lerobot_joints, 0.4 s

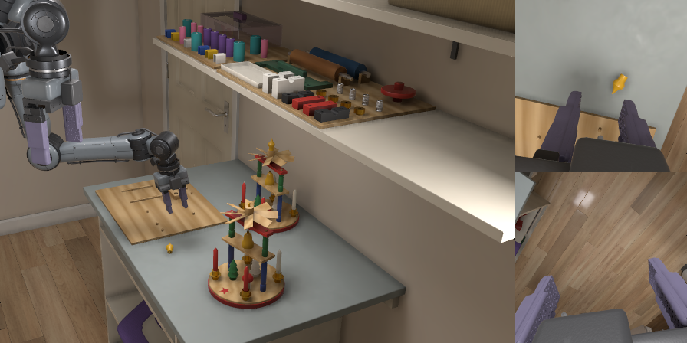R joints 141 -7 133 76 73 57 -147, 540 -374 662, 0 0 -100, 0 -100 0, 94. L joints 4 2 17 96 -21 -92 -44, 474 352 176, 14 6 -99, -74 -65 -15, 41. Torso joints 768. Base. Camera 1068 -1207 1043, -19 89 -41, 97 23 4
{"right_j1.pos": 141.4, "right_j2.pos": -7.3, "right_j3.pos": 132.6, "right_j4.pos": 76.4, "right_j5.pos": 73.3, "right_j6.pos": 56.7, "right_j7.pos": -147.5, "right_grip.pos": 100, "left_j1.pos": 4.3, "left_j2.pos": 1.6, "left_j3.pos": 16.5, "left_j4.pos": 96.3, "left_j5.pos": -21.4, "left_j6.pos": -92.2, "left_j7.pos": -44.1, "left_grip.pos": 43, "t1.pos": 767.8, "forward.pos": 0.0, "left.pos": 0.0, "turn_left.pos": 0.0}

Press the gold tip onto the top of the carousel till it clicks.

{"right_j1.pos": 141.4, "right_j2.pos": -7.3, "right_j3.pos": 132.6, "right_j4.pos": 76.4, "right_j5.pos": 73.3, "right_j6.pos": 56.7, "right_j7.pos": -147.5, "right_grip.pos": 100, "left_j1.pos": 6.4, "left_j2.pos": 2.9, "left_j3.pos": 19.0, "left_j4.pos": 83.5, "left_j5.pos": -28.0, "left_j6.pos": -89.0, "left_j7.pos": -54.6, "left_grip.pos": 43, "t1.pos": 767.8, "forward.pos": 0.1, "left.pos": 0.0, "turn_left.pos": 0.0}
